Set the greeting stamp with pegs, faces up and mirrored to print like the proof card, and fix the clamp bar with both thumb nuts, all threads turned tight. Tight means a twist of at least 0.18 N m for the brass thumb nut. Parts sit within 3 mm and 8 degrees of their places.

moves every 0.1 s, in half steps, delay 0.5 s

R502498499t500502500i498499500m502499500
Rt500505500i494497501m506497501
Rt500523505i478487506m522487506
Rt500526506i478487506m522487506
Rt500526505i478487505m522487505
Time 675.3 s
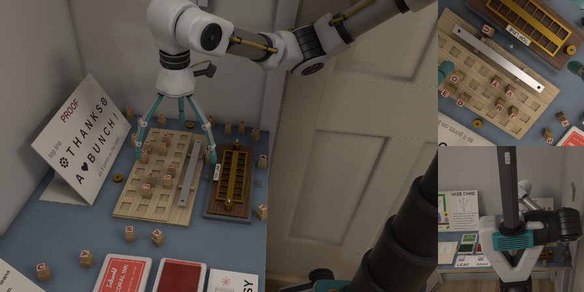C540 R481636415500600500497500400175t500404700i583548700m417548700e556595457

Rt500526502i477487502m523487502
Rt500523501i477487501m523487501
Rt500519499i478487500m522487500
Rt500514498i478487498m522487498
Rt500510497i480488497m520488497
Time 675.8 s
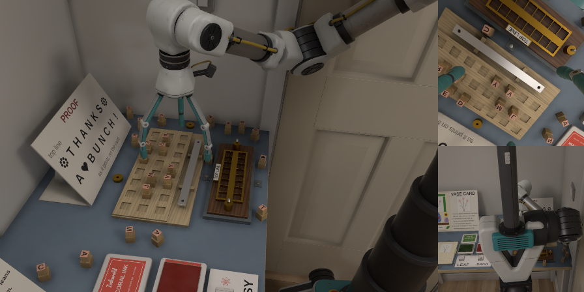C540 R481636415500600500497500400138t500424704i565537705m435537705e556595457

Rt500510497i484491496m516491496
Rt500509497i489494496m511494496
Rt500509497i492496496m508496496
hold
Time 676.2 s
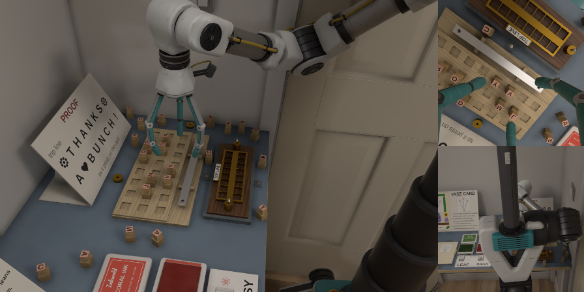C540 R481636415500600500497500400070t500456706i535520707m465520707e556595457

hold
hold
R503496497
R505494496
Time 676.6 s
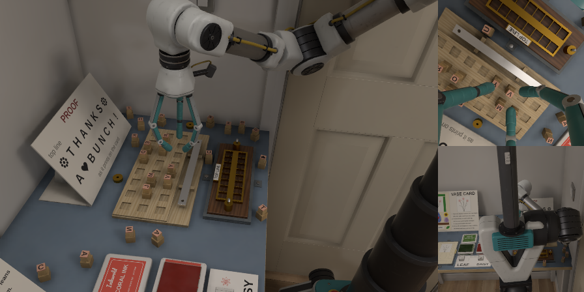C540 R481636415500600500497500400033t500468702i516509702m484509702e556595457

hold
hold
hold
hold
B501504498
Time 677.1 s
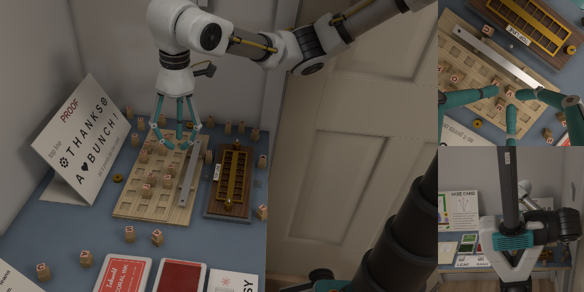C540 R481636415500600500497500400023t500473700i512507700m488507700e556595457

B502511494
B503520490
B504528487
B505535484
B507541480
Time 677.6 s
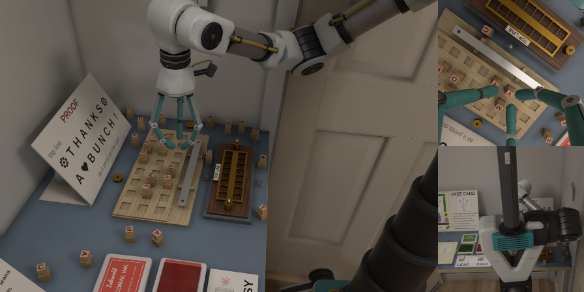C540 R481636415500600500497500400023t500473700i512507700m488507700e557595457

B508547477
B509552474
B510557472
B511561470
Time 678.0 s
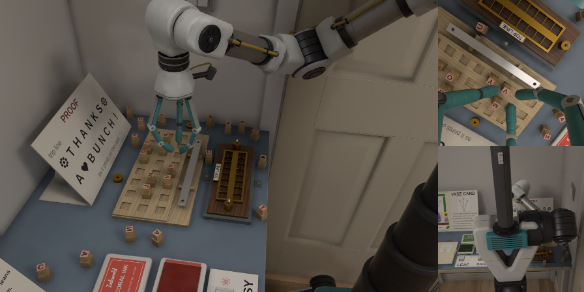C540 R480636410500600499493499400023t500473700i512507700m488507700e557595447

B512565468
B512569466
B513571465
B513572464
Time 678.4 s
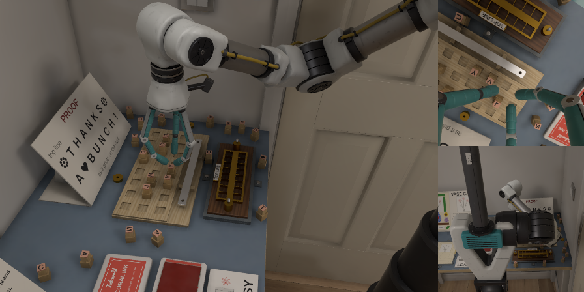C540 R478636399500600500485500401023t500473700i512507700m488507700e557595431

B513573464
B513572465
R502498499 B513571466
B513569466
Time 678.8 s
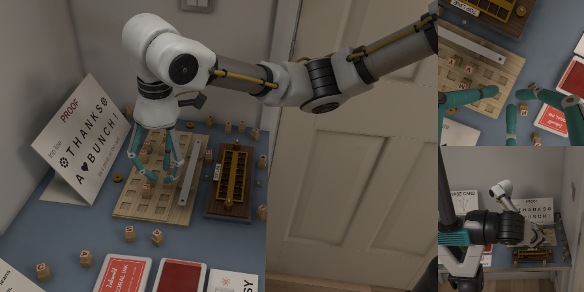C540 R474636385500600500476500403023t500473700i512507700m488507700e555595409

B512566467
B511562469
B510558472
B509553474
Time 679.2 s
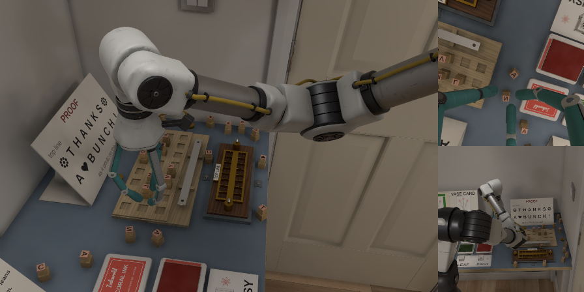C540 R467636370500600500466500406023t500473700i512507700m488507700e552595386

B508547477
B507541480
B506534483
B504527486
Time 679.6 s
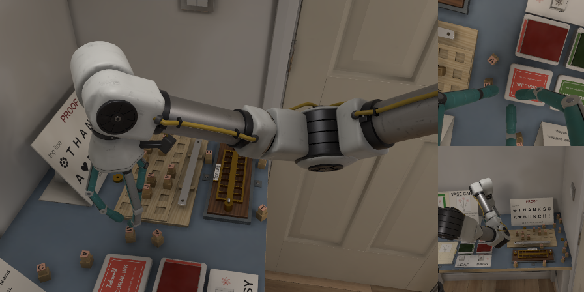C540 R461636358500600500457500410023t500473700i512507700m488507700e546596367

B503520490
B502512494
hold
hold
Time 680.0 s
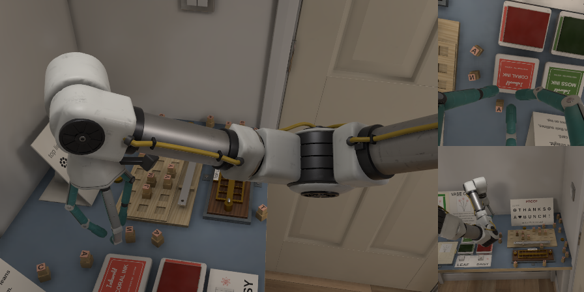C540 R456636351500600500452500412023t500473700i512507700m488507700e543596357

hold
hold
hold
hold
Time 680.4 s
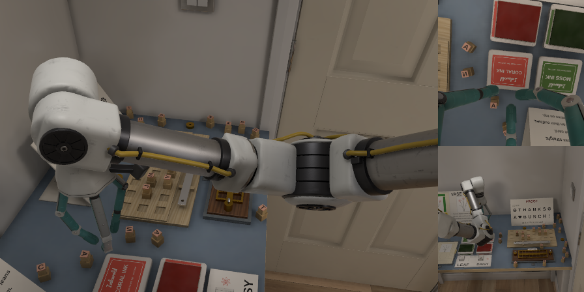C540 R454636348500600500450500413023t500473700i512507700m488507700e540596350

R498498494500496500500
R494508500500478500500e503480529
R491520505500454500500e509458558
R485532513501422502500e509428584
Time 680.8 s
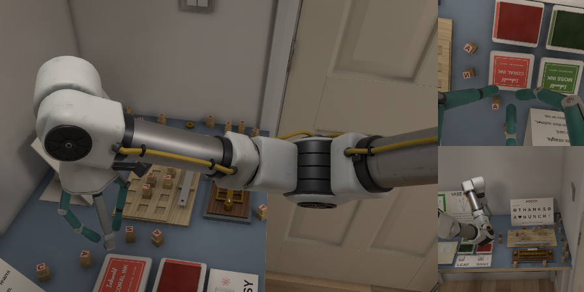C540 R454636349500600500450500413023t500473700i512507700m488507700e540596350

R481538518500398500500e504426576
R478534521500384500500
R477528519498378501500
R476518518498378501500
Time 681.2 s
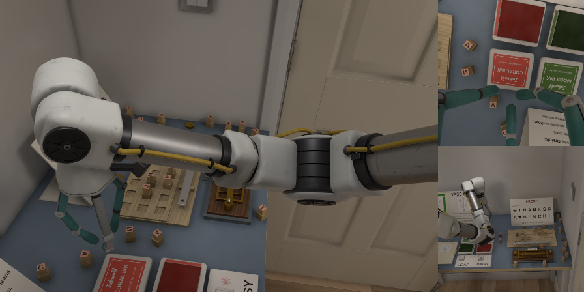C540 R453637349500600500457500410023t500473700i511507700m489507700e540595351

R477516519498376501500
R476514521501376502500
R474518519501378502500
R476528518501384502500
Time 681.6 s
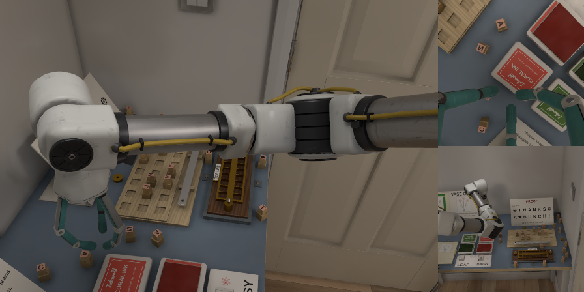C540 R449644353500600500525500403023t500473700i511507700m489507700e540581364

R479544515500396500500
R488552510498428501500
R493552504
R499534498500488503500
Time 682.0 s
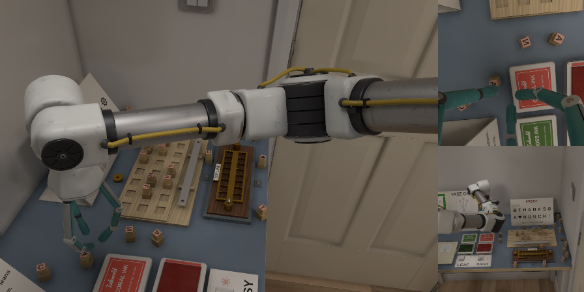C540 R445647356500600500579500439023t500473700i511507700m489507700e537577366

hold
hold
hold
R498510494502498499500
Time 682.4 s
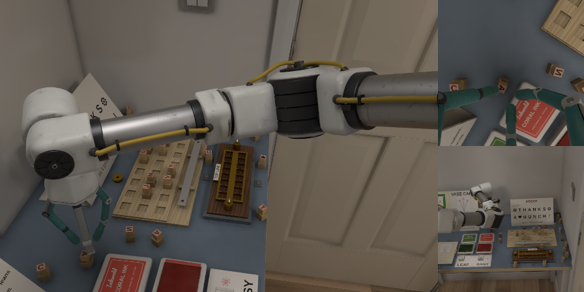C540 R442656359500600499600500492023t500473700i511507700m489507700e533574365

R492522491502496499500
R492532491
R496532495
R500522497
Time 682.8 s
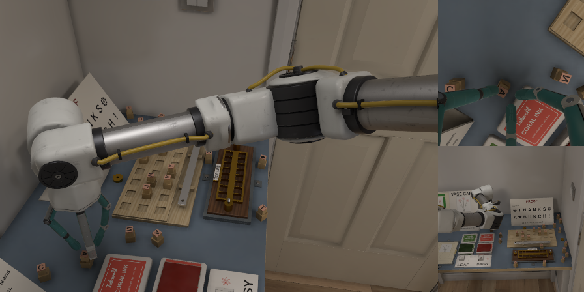C540 R442658359499600500600501493023t500473700i511507700m489507700e534575365

hold
hold
hold
Rt500509500i494496500m506496500
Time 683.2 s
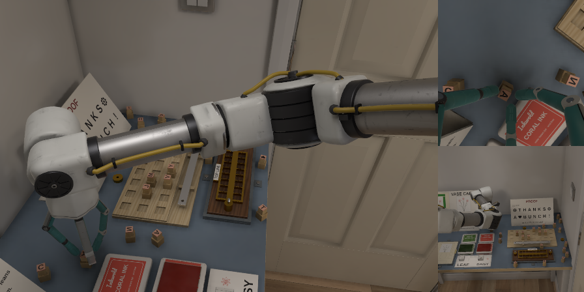C540 R441663358500600500600500495023t500473700i511507700m489507700e532576362

hold
hold
Rt500505499i497498499m503498499
Rt500507497i496497498m505496498
Rt500510496i495495497m507494497
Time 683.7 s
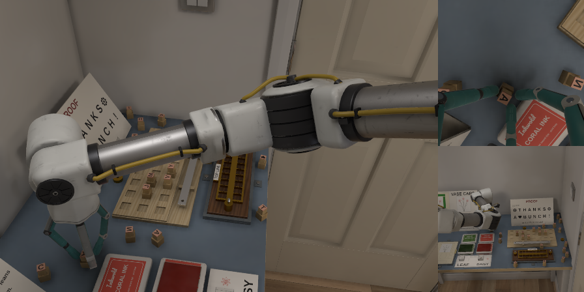C540 R441665358500600500600500495023t500474700i511507700m489507700e532577361

Rt500511495i494494497m507493496
Rt500512496i495492497m508491496
Rt500512496i495491497m507489495
hold
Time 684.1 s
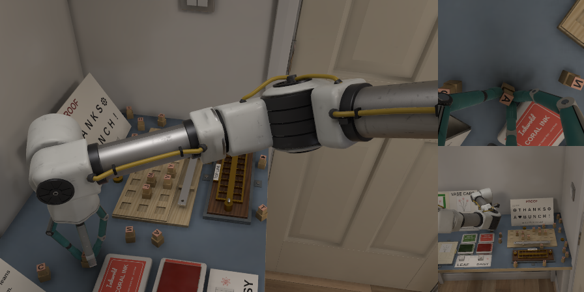C540 R441665358500600500600500495012t500480701i507505700m493505700e532577361

hold
R500476497
R500450497
R502418499
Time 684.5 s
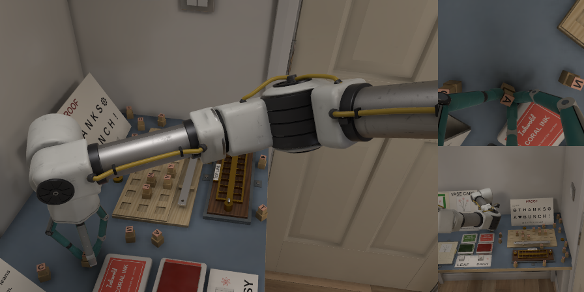C540 R441665358500600500600500495009t500481699i506505700m495505700e532577361

R507402502500508500500
R528404521501534502500
R552424543503566503500
R574456563502592506500
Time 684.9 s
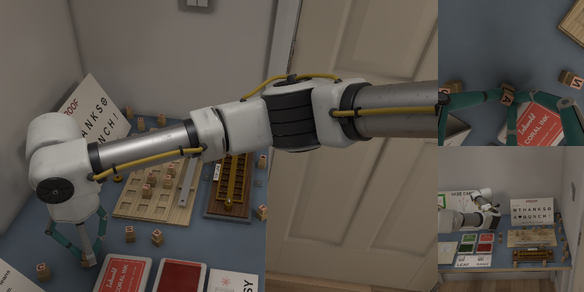C540 R441663358500600500600500495009t500481699i506504700m495504699e532577362

R584478571502606509500
R587492575501612510500
R589496574501616510500
R589498577499616511500
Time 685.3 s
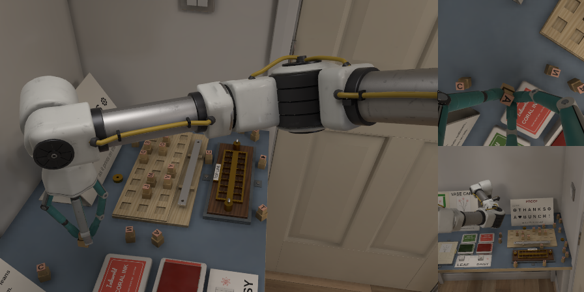C540 R444646362499600501597502477009t500481699i506504700m495504699e537572369

R587498575498616513500
R587498575496614514500
R587498575494614515500
R587498575493614516500
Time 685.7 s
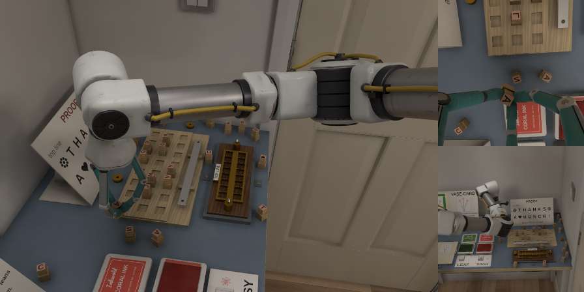C540 R459643375494600504562507422009t500481699i506504700m495504699e555575377

R590498576493616516500
R590498576490614516500
R589498574489614518500
R587496575488614520500
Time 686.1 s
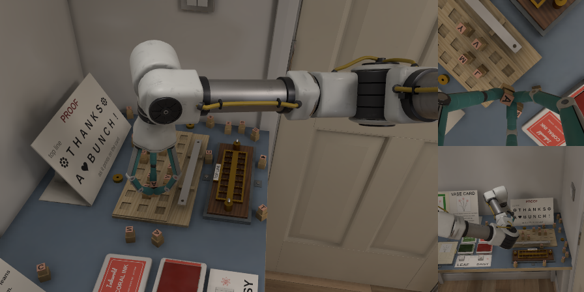C540 R474643389490599507497507400009t500481699i506504700m495504699e573578380

R587498575488614520500
R587500575487612522500
R585506572484606521500
R569526560487586519500
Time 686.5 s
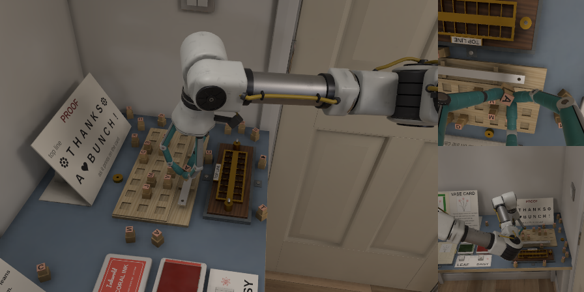C540 R488644402486598510440500420009t500481699i506504700m495504699e587578381

R551548541490562513500
R527558519495536507500
R511552507
R502532499
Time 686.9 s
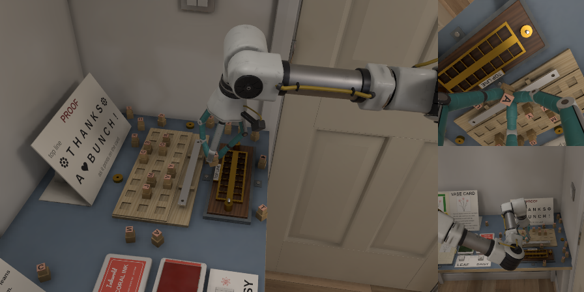C540 R503644416481597514404485478009t500481699i506504700m495504699e603577381

hold
hold
hold
R498498501
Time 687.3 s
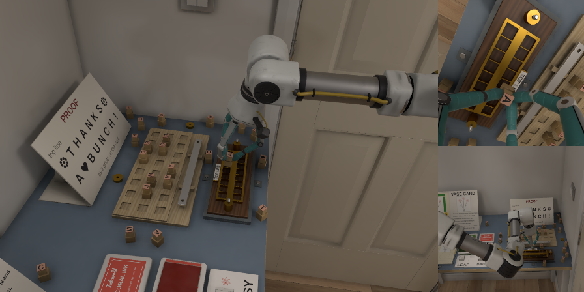C540 R511652423479597515404477514009t500481699i506504700m495504699e611578378

R496500508498500501500
R496504511496500501500
R496508508
R498510501
R500508500
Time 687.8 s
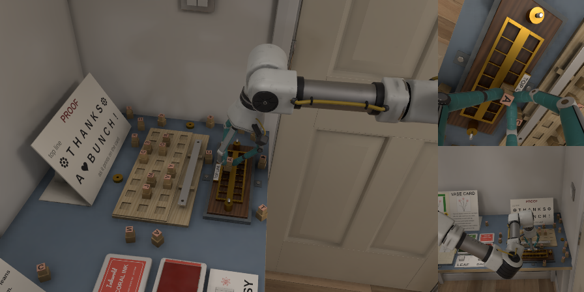C540 R511655423479597515404477515009t500481699i506504700m495504699e611580377

hold
R502500499
R502500496499500498500
R503500495497500497500
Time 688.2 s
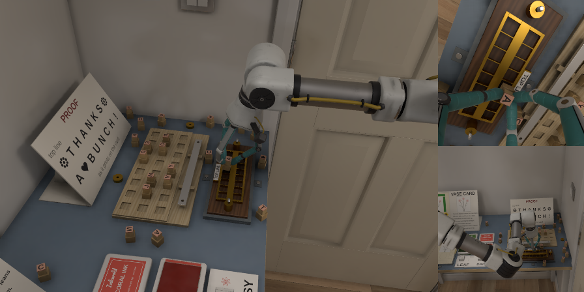C540 R510656425479597513404477515009t500481699i506504700m495504699e609580377

R500500497491500492500
R497500503487500490500
R495498504488500492500
R497498500
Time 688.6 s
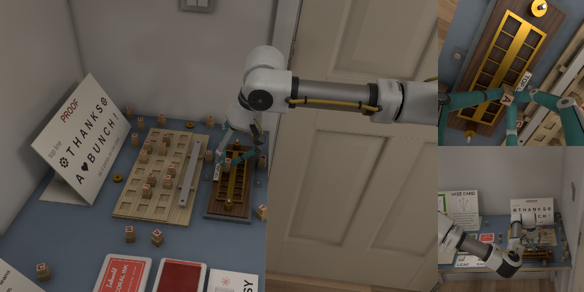C540 R510658425479597513404477515009t500481699i506504700m495504699e609581377

hold
hold
hold
R498500501493500495500
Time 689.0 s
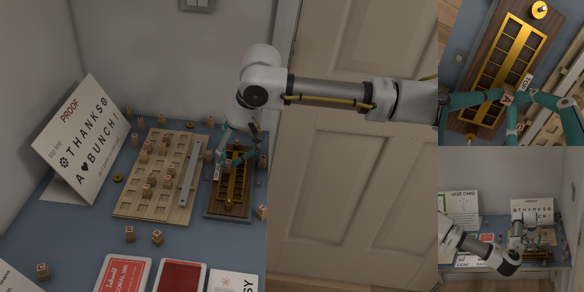C540 R510659425483598508403482516009t500481699i506504700m495504699e604581378

R495502504488500489500
R494504505
R496506501495500494500
hold
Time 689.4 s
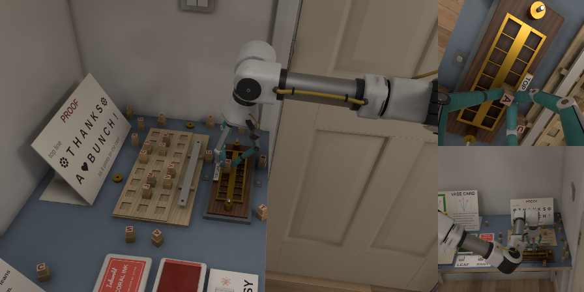C540 R510659425484599506403483517009t500481699i506504700m495504699e603581378

R502500496
hold
hold
Rt500488500i507504500m490506500
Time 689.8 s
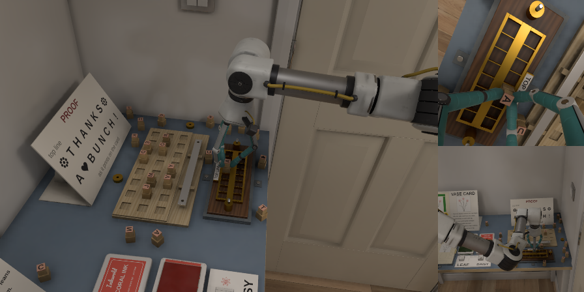C540 R509660426489599500402489518009t500481699i506504700m495504699e597582378

Rt500487500i511506500m490506499
Rt500487499i511507500m491506498
Rt500496500i504503500m496502500
Rt500503500i497499500m501498501
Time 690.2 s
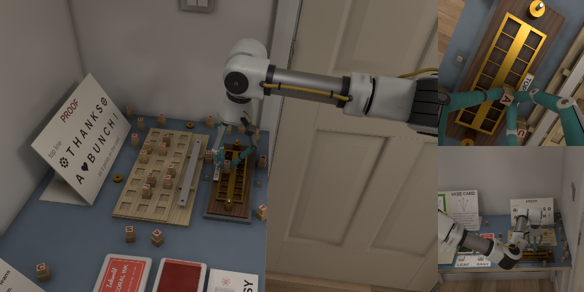C540 R510660426489599500402489518009t500481699i506504699m495504699e597582378

Rt500505501i496497500m503497502
Rt500504501i497497500
Rt500502501
Ri499499500
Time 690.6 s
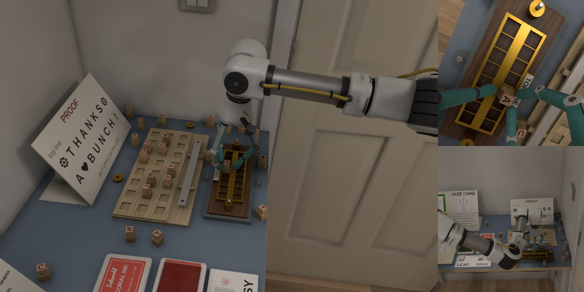C540 R509660426489599500402489518033t500468698i516510699m486510697e597582378

hold
hold
R502472499
R498448501498506501500
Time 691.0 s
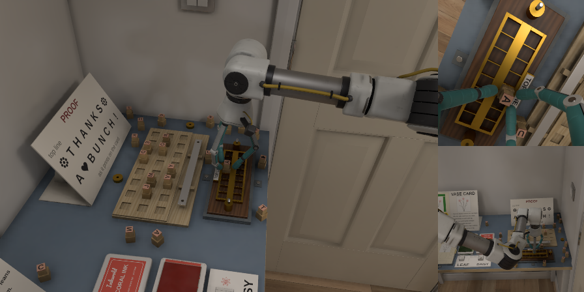C540 R509660426489599500402489518025t500472699i512507699m488507699e597582378

R490432513496536498500
R481438527493572495500
R473458539491602492500
R469478544492614491500
R469492544492620491500
R469498544495620491500
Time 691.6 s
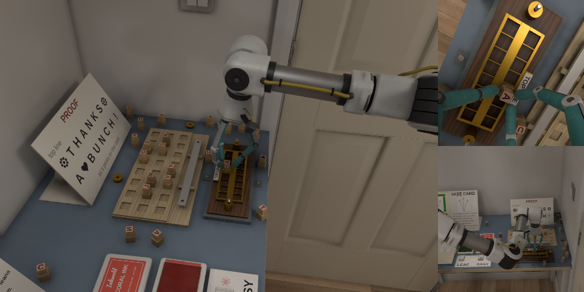C540 R509655426489599500403489520023t500473700i511506699m488507699e597580380

R471512543498616491500
R474528538501604492500
R483542523502572493500
R491544511502538496500
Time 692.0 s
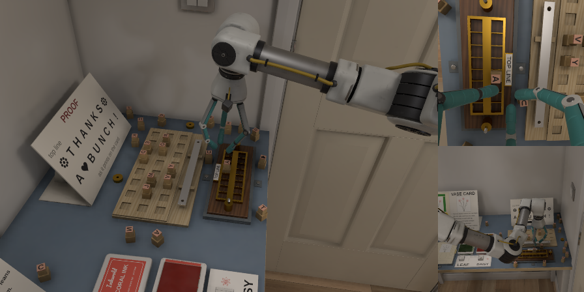C540 R506649433493600500424495565023t500473700i511506699m488507699e587581379

R498532501
R502514499
hold
hold
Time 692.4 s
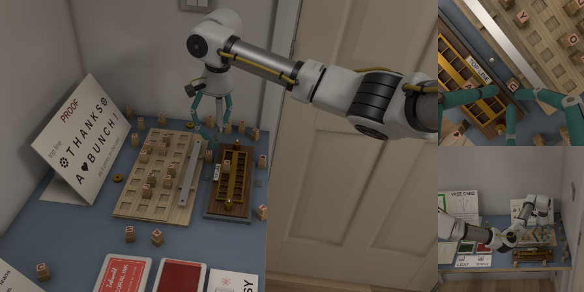C540 R501651441498600499485500599023t500473700i511506699m488507699e569582377

hold
hold
R502510496
R503524495501502502500
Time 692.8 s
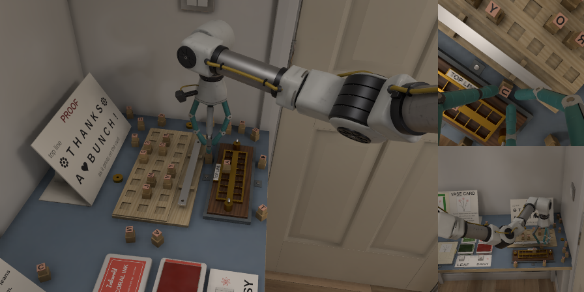C540 R500658443500600500501500600023t500473700i511506699m488507699e564582375

R502532493
R503530495
R502520496500500500500
hold
hold
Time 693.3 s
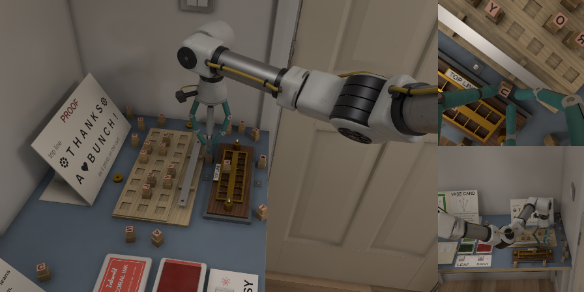C540 R500658443500600500501500600023t500473700i511506699m488507699e564582375

hold
hold
hold
Rt500509500i494497500m506496500
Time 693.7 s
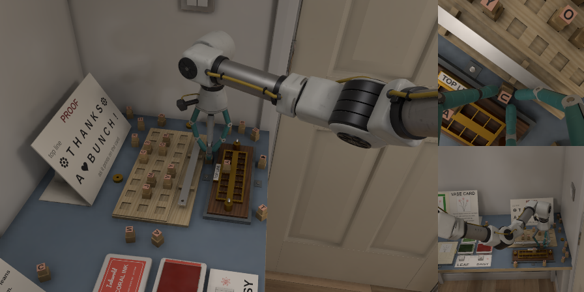C540 R500664442499600500502500600023t500473700i511506699m488507699e563584374

hold
Rm505497500
Rt500505500i497498500m504498500
Rt500507499i497497500m505496499
Rt500510498i496496500m506495499
Rt500511497i495495499m506493498
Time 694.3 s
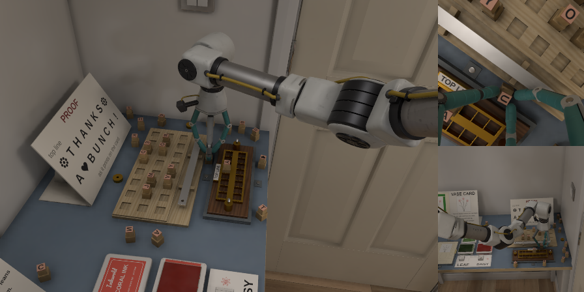C540 R500665442499600500502500600016t500478700i509505699m491505699e563584374

Rt500513496i495493498m506492497
Rt500513495i494492496m506490495
hold
hold
hold
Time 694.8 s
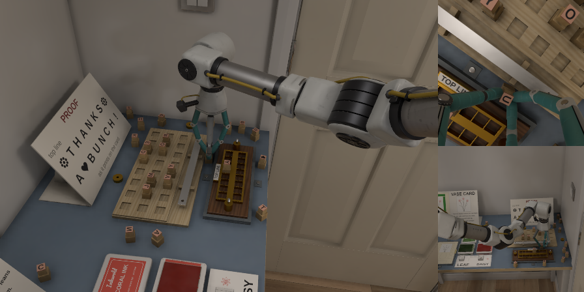C540 R500664442499600500502500600010t500481700i506505701m494505701e563584374

hold
R502474496
R502450496
R502420496
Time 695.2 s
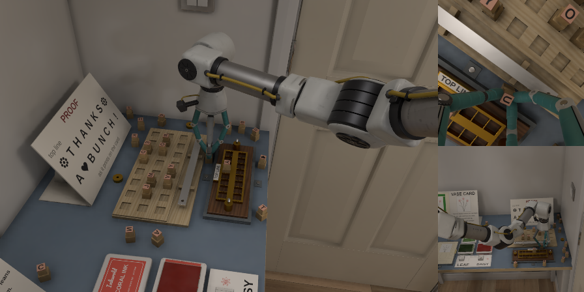C540 R500665442499600500502500600009t500481699i505504700m495505700e563584374

R504404492501492502500
R517404480503466503500e556486523
R533420464507434505500
R549450453511410507500
R556474445514396507500
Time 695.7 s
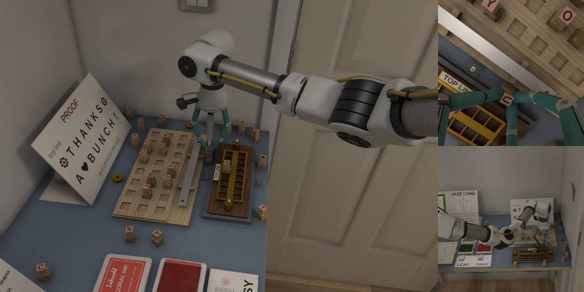C540 R500661442499600500502500600009t500481699i505504700m495505700e564584374

R556490442515390506500
R555498441517388504500
R555506441518390503500
R554516443520394502500
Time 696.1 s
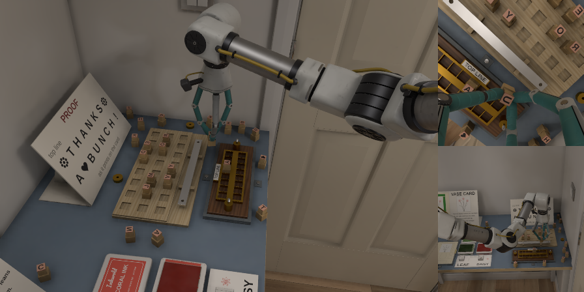C540 R503645439497600503478496597009t500482699i505504700m495505700e579583378

R542534454517416501500
R528550468513442500500
R513558481507468499500
R505552490
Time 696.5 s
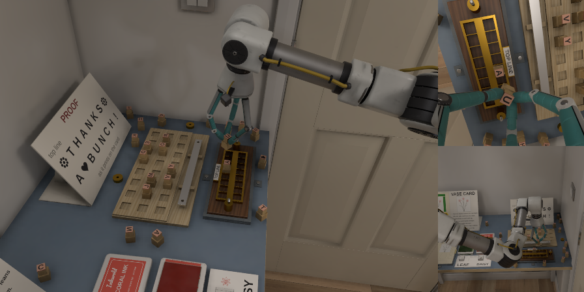C540 R512643430489599510423486562009t500482699i505504700m495505700e603580379

R502532496500496500500
hold
hold
hold
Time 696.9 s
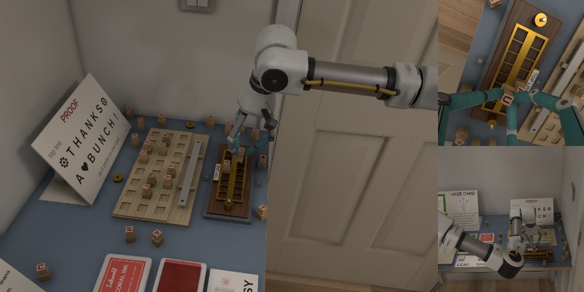C540 R518649424484598513404481520009t500482699i505504700m495505700e615575378

hold
hold
hold
R502496499
